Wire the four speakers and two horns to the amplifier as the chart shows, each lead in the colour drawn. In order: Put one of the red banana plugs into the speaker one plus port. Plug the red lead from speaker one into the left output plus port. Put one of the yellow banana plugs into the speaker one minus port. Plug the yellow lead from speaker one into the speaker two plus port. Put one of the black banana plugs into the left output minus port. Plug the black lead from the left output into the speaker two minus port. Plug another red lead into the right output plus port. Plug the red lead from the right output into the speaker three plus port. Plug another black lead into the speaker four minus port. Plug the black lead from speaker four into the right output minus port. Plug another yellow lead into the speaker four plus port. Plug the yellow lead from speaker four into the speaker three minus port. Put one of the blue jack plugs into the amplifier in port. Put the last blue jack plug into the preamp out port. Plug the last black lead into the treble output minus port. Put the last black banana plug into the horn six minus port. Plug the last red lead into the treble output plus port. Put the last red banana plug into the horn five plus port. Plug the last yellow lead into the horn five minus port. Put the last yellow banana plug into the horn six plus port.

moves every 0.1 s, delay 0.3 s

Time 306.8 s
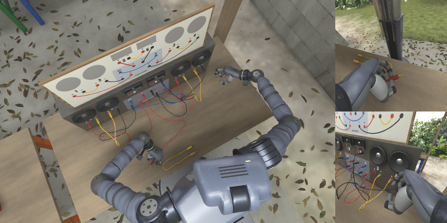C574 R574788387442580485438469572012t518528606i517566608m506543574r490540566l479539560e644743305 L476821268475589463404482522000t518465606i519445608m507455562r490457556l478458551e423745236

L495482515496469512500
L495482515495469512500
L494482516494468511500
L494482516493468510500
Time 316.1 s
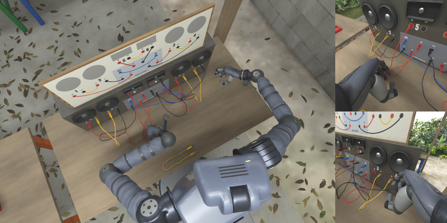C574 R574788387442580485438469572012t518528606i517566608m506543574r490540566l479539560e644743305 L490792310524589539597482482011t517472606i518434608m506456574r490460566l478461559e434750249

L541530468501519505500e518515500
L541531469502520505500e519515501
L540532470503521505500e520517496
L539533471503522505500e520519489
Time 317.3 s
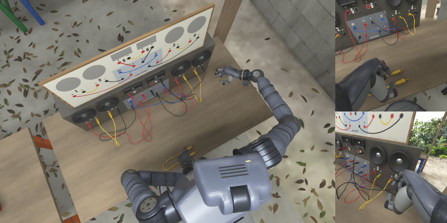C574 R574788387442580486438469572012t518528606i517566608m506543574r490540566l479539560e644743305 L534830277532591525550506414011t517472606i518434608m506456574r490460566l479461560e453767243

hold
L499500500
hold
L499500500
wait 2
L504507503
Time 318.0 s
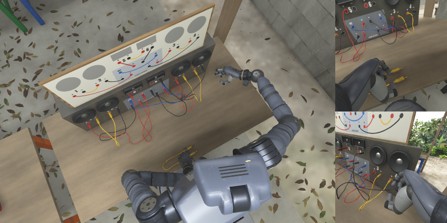C574 R574788387442580486438469572012t518528606i517566608m506543574r490540566l479539560e644743305 L533830277533591525551505414011t517472606i518434608m506456574r490460566l479461560e453767243

L509514505501501500500
L511517506e513507497
L510516505500501500500e511508490
L506511503e507507488
L501508500e503505489
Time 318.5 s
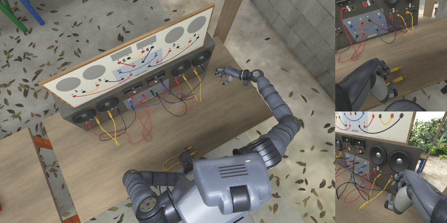C574 R574788387442580485438469572012t518528606i517566608m506543574r490540566l479539560e644743305 L536835279533591525550506414011t517472606i518434608m506456574r490460566l479461560e457769242

L499506499e501504490
L500503500e501503491
hold
hold
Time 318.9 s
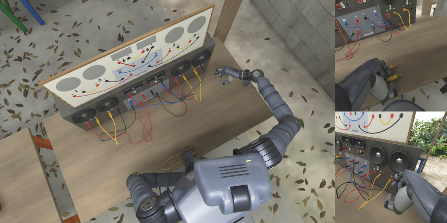C574 R574788387442580486438469572012t518528606i517566608m506543574r490540566l479539560e644743305 L538839279533591525549506413011t517472606i518434608m506456574r490460566l479461560e459772238

hold
Lt500496500i500505500
L499499500
Li500505500
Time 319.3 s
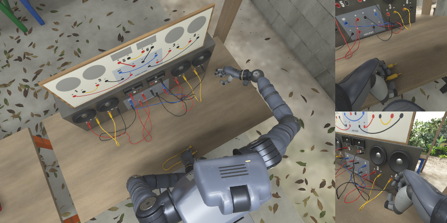C574 R574788387442580486438469572012t518528606i517566608m506543574r490540566l479539560e644743305 L538840280533591525549506413011t517471606i518434608m506456574r490460566l479461560e459772236

Lt501498500i501505500
Li501505500
Lt500498500i500505500
Lt500497500i501505500
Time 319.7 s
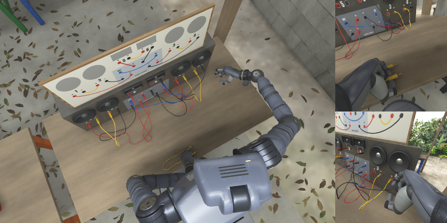C574 R574788387442580486438469572012t518528606i517566608m506543574r490540566l479539560e644743305 L538839280533591525549506413005t517468606i518438608m506456574r490460566l479461560e459772236

Li500501499
Lt501493496i502509495m500500499r500500499l500500499
Lt502483489i503517487m500500497r500500497l500500497
Lt503477483i505523481
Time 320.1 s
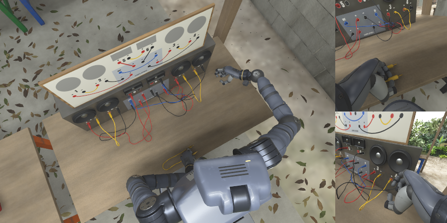C574 R574788387442580485438469572012t518528606i517566608m506543574r490540566l479539560e644743305 L538839280533591525549506413001t518466607i519443609m506456574r490460566l479461560e459772236

Lt503478485i505521483m500500497r500500497
Lt502481488i504520487m500500497r500500497l501499498
Lt501486492i503516491m500500497l501499498
L501500500t501490494i503513493m500500497r500500497l501499498
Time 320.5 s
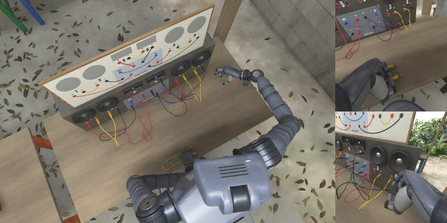C574 R574788387442580485438469572012t518528606i517566608m506543574r490540566l479539560e644743305 L538839280533591525549506413000t518464606i519444608m506456571r490460563l479461557e459772236

Lt501489494m500500497r500499497l500500498
Lm500500497l500500498
L500500499
Lm500500497r500499498l500499498
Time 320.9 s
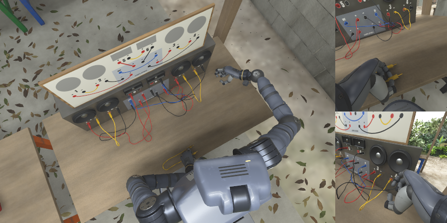C574 R574788387442580486438469572012t518528606i517566608m506543574r490540566l479539560e644743305 L538839280533591525549506413000t518465606i518444608m506456567r490460560l479460554e459772236

hold
L500498500
L499493501m500499499r500499499l500499499
L497486502499498499500
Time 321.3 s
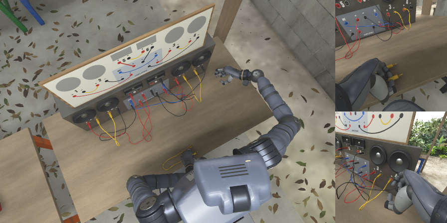C574 R574788387442580486438469572012t518528606i517566608m506543574r490540566l479539560e644743305 L538839279533591525549506413000t518465606i518444608m506456564r490459557l478459552e459772236

L492476504498492498500
L486468508497486496500e492498498
L477467513495480491500e485495496
L467470517493477487500t501486492i503514490r499499499e478492492
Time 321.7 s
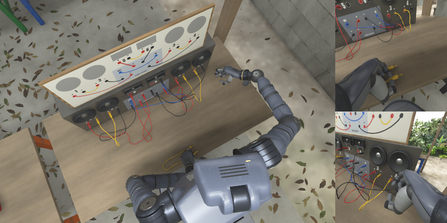C574 R574788387442580485438469572012t518528606i517566608m506543574r490540566l479539560e644743305 L537835280533591525552504414000t518465606i518444608m506455563r490458556l478458551e457771236

L462473519494477484500t502483490i504517488e473489489
L459476521495478483500t501486492i503514490e471486488
L458478524497479484500t502483490i504517488e472485489
L458478526498479486500t502481488i504519486e476486491
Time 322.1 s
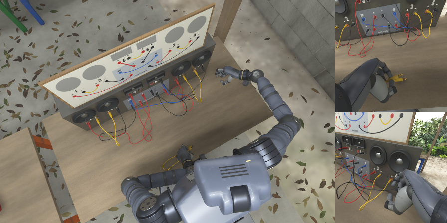C574 R574788387442580485438469572012t518528606i517566608m506543574r490540566l479539560e644743305 L524820287540587529576485437000t518465606i519444608m506455563r490457556l478458551e448768233

L459478527499479488500t503479486i505521484e481488494
L460477529500479490500t503476484i506522482e486489499
L462475532500479494500t503477485i505522483e492492508
L465474534498479498500t502481488i504518486m500499499r500499499l500500499e500495518
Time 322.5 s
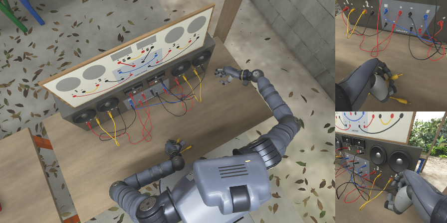C574 R574788387442580486438469572012t518528606i517566608m506543574r490540566l479539560e644743305 L508811297547579538586467461000t518465606i519444608m506455563r489457556l478458551e438762229

L469473537497480503500t501485492i503515490m500499498r500499498e507497529
L473472539496480506500t501489494i503512492m500499499r500499499e513497539
L475471540494480508500t501487493i502513491e519494547
L477473540492480509500i503513491m500500501r500500501e522491550
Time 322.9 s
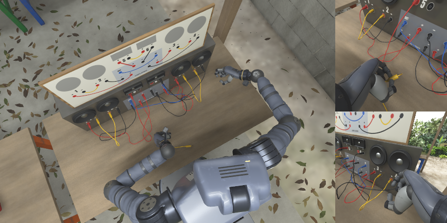C574 R574788387442580486438469572012t518528606i517566608m506543574r490540566l479539560e644743305 L492800311539577551591460490000t518465606i519444609m506455562r490457555l478458550e437759236

L480477537492481508500m500501501l501500501e522488547
L483481534492483506500t502485491i503516489e513475548
L480484534493482504500t501489494i502512492e504461547
L475486539495481503500t502487493i503513491e507464541
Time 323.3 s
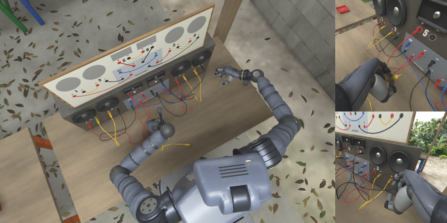C574 R574788387442580486438469572012t518528606i517566608m506543574r490540566l479539560e644743305 L479788331512586550593473524001t518465606i519444609m506454562r490456555l478458550e445756256

L473490540497485501500t502485491i503516489e512476530
L474496537499491499500t502482489i503518487e510483520
L479499529t502480487i504520485
L487501519t503478485i505522483
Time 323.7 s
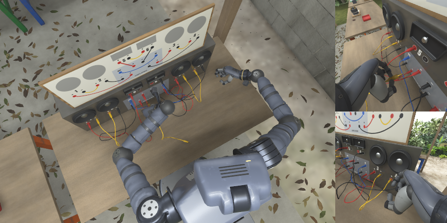C574 R574788387442580485438469572012t518528606i517566608m506543574r490540566l479539560e644744305 L469782347496590544585480549000t518465606i519444609m506455562r490456556l478458551e449742273

L493502509t503475483i506523481
Lt503477485i505522483
L499500500t502481488i504518486m500499499r500500499l500500499
Lt501486492i503515490m500499498r500499498
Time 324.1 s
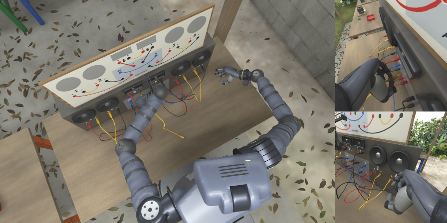C574 R574788387442580486438469572012t518528606i517566608m506543574r490540566l479539560e644743305 L463782356496590544583479551000t518465606i519444608m506455562r490456556l478458551e451738277

Lt501489494i503512492m500499499r500500499
hold
Lm500501501l500500501
hold
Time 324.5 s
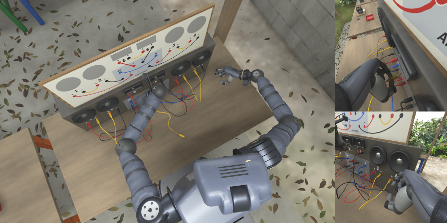C574 R574788387442580485438469572012t518528606i517566608m506543574r490540566l479539560e644743305 L463782356496590544583479551000t518465606i519444609m506454561r490456555l478458550e451738277

hold
hold
hold
hold
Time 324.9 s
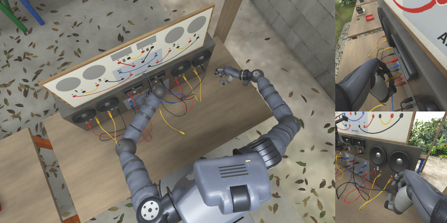C574 R574788387442580485438469572012t518528606i517566608m506543574r490540566l479539560e644743305 L463782356496590544583479551000t518465606i518444609m506455562r490456555l477458550e451738277

hold
L500500501501503501500
L499500503501505501500
L498500504501504500500
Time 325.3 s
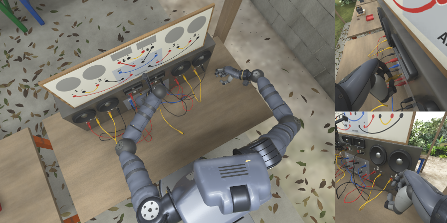C574 R574788387442580485438469572012t518528606i517566608m506543574r490540566l479539560e644743305 L463782356496590544583479551000t518465606i518444609m506455562r490456555l477458550e451738277

L497499505
L497499505
L497499505
L497499504501500501500
